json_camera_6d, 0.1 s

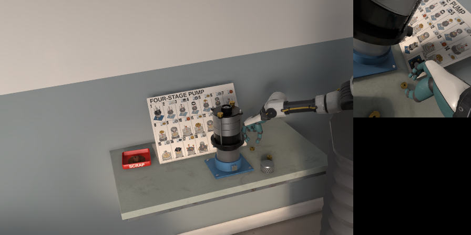R 343 101 1655, 9 90 42, -84 -16 52, 32, tips 14 23 125, 23 70 126, 7 70 125, -10 40 66, -22 39 59. Base. Camera 880, -9 -90 -43
{"arm": {"position": [0.343, 0.101, 1.655], "rotation": [-0.534, 0.405, -0.742, -0.840, -0.158, 0.519], "gripper": 0.032, "thumb": [0.014, 0.023, 0.125], "index": [0.023, 0.070, 0.126], "middle": [0.007, 0.070, 0.125], "ring": [-0.010, 0.040, 0.066], "little": [-0.022, 0.039, 0.059]}, "base": [0.000, 0.000, 0.000]}

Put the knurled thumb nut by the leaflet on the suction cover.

{"arm": {"position": [0.343, 0.108, 1.658], "rotation": [-0.520, 0.409, -0.750, -0.849, -0.150, 0.507], "gripper": 0.032, "thumb": [0.014, 0.023, 0.124], "index": [0.023, 0.070, 0.126], "middle": [0.006, 0.071, 0.126], "ring": [-0.010, 0.040, 0.066], "little": [-0.021, 0.039, 0.059]}, "base": [0.000, 0.000, 0.000]}
